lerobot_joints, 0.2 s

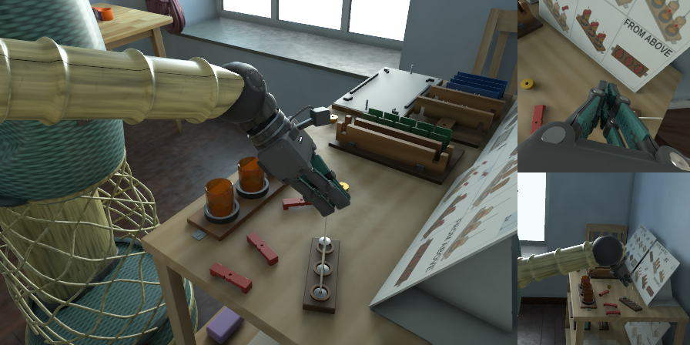R joints 118 31 62 116 65 53 79, 768 13 920, 60 21 -77, 32 -95 0, 2. Torso joints 511. Camera 953 -481 1343, -45 68 -57, 85 53 -4
{"j1.pos": 118.3, "j2.pos": 31.2, "j3.pos": 61.6, "j4.pos": 116.3, "j5.pos": 65.0, "j6.pos": 53.0, "j7.pos": 78.6, "grip.pos": 2, "t1.pos": 510.7}

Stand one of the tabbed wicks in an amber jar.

{"j1.pos": 120.3, "j2.pos": 30.1, "j3.pos": 63.2, "j4.pos": 118.0, "j5.pos": 67.6, "j6.pos": 53.7, "j7.pos": 78.3, "grip.pos": 0, "t1.pos": 510.7}
